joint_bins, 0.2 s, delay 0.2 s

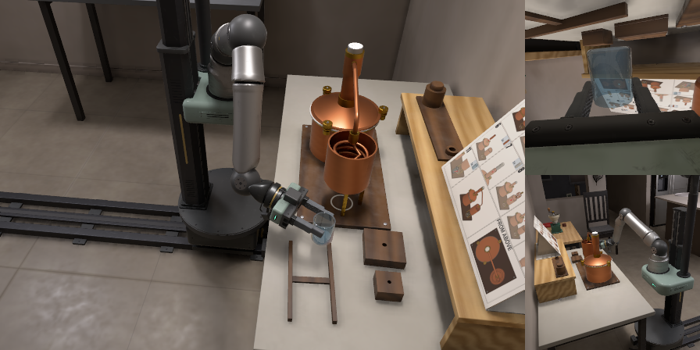R joints 70 56 -9 94 120 67 31, 369 -619 802, 90 -38 -21, 38 92 0, 52. Torso joints 403. Base. Camera 282 -1342 1596, -7 74 -67, 100 10 1

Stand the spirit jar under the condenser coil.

128 122 120 148 107 148 118 114 128 128 128 128
